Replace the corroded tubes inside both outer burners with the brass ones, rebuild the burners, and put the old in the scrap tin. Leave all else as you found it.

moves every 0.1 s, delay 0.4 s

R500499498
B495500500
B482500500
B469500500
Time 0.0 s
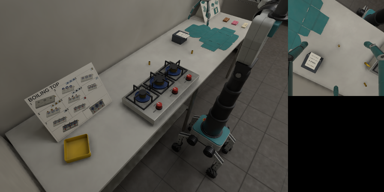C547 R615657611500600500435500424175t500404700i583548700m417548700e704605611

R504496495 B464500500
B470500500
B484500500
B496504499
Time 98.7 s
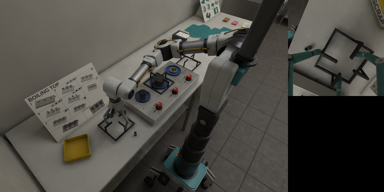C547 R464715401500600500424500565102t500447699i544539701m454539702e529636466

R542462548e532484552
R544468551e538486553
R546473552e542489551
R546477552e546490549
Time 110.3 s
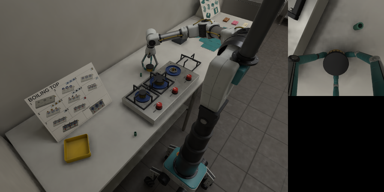C547 R513730544500600500424500565058t500465699i530518699m469518699e599632521

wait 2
R501485498
R502471497
R508454494
R517442490e527475509
R530441483e537472510
R540443479
R550452474
R555459471
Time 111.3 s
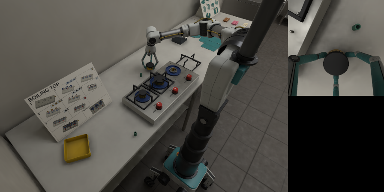C547 R513724544500600500424500565058t500465699i530518699m469518699e601630522

R559465468
R560469467
R561473467
R560478468
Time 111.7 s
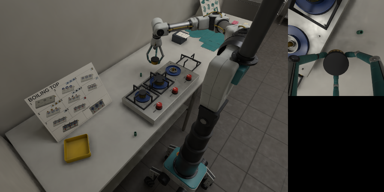C547 R524707539500600501424499565058t500465699i530518699m469518699e615622525

R550497473
R536515480
R520528487
R508528494e507503497
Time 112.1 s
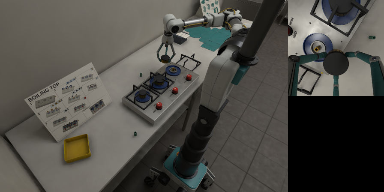C547 R543697529499600501424499565058t500465699i530518699m469518699e635616523

R503520496m527486492
R501509498
hold
hold
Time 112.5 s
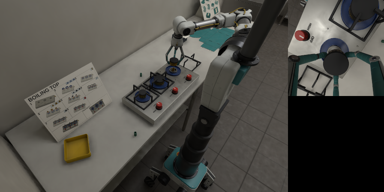C547 R556698523500600501424499565058t500465699i530518699m469518699e647615519

hold
hold
R500498498
R500499498
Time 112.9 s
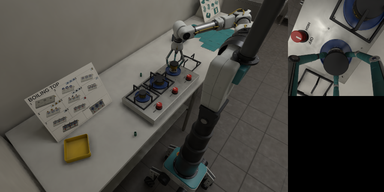C547 R557705522500600500424500565058t500465699i530518699m470518699e647616519

R500501499
R500502499
R500504498
R500504498
R500504498
R500504498
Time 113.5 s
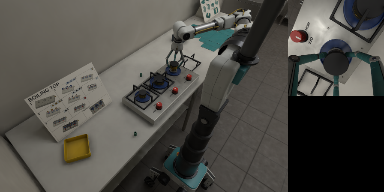C547 R557706522500600500424500565058t500465699i530518699m470518699e647616519

R500505498
R500505498
R500505498
R500504498
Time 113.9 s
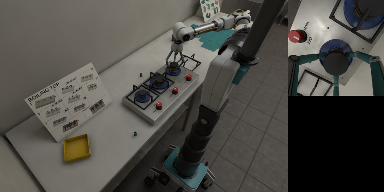C547 R557708522500600500424500565058t500465699i530518699m470518699e646616519

R501504499
R500504499
hold
R500501498t500514497i480488494m520489495
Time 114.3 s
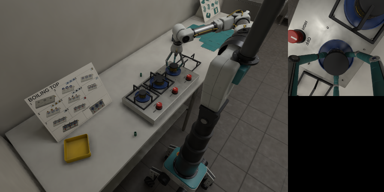C547 R557711522500600500424500565058t500465699i530518699m470518699e646617519

Rt500505499i493496499m507496499
Rt500499500i501500500m499500500
Rt500499500i501501500m499501500
Rt500498500i502501500m499501500
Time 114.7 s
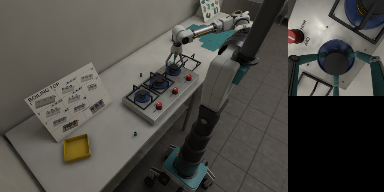C547 R557713522500600500424500565058t500465699i530518699m470518699e646618519

Rt500498500i502501500m499501500
Rt500494500i505503500m496502500
Rt500493500i507504500m493504500
Rt500494501m494503500
R500499499i503501500
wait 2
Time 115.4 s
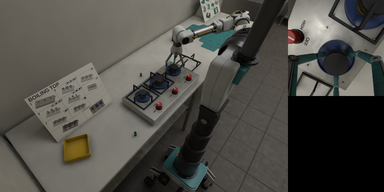C547 R557713522500600500424500565064t500462699i533520700m467520699e646618519

hold
R500486498
R501472499
R504455503
R511449508t500497500i502501500m498501500
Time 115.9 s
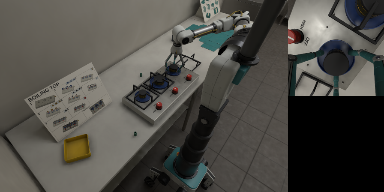C547 R557713522500600500424500565078t500455700i539523699m461523699e646618519

R525459520t500492500i507504500m493504500
R539477532t500487500i512507500m488506500
R548495542t500484500i515509500m485508500
R552506546t500483500i515509500m485509500
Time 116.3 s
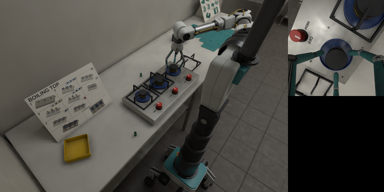C547 R558704523500600500424500565078t500454700i539523699m461523699e647616519

R554511547t500483500i515509500m485509500
R554514548500500500500t500483500i515509500m485509500
R555514548t500485500i513507500m487507500
R554514547
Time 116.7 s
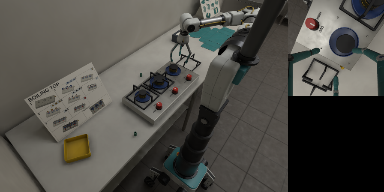C547 R569697533500600500424500565111t500438700i554531700m446531700e657611515

R552516545
R548518542
R536523530
R522525519
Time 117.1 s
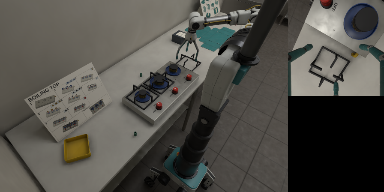C547 R586702549500600499424500565154t500416700i572542700m428542700e666607510

R511520508
hold
hold
hold
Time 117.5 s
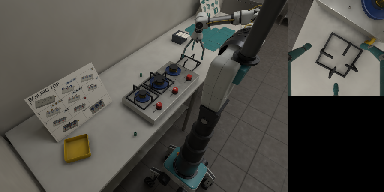C547 R600709561500600499424500565157t500414700i574542700m427542700e670606508

hold
hold
hold
R500507498
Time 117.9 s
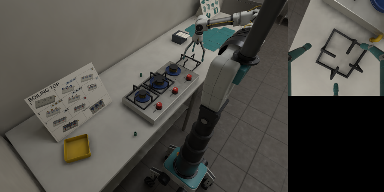C547 R602713563500600500424500565157t500414700i574542700m427542700e669607508

R500515497
R502521495
R504520494
R505514495
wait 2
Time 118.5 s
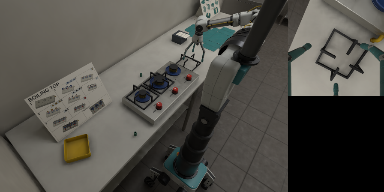C547 R602715563500600500424500565157t500414700i574542700m427542700e669607508

Rt500502500i498499500m502499500
Rt500504500i496498500m504498500
hold
Rt500504500i501500500m504497500
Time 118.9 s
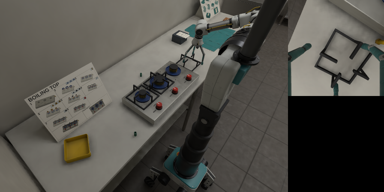C547 R603721562500600500424500565158t500414700i574542700m426542700e668608508

Rt500504500m504497500
Rm504497500
R500498497t500503499m500499500
Rt500503500
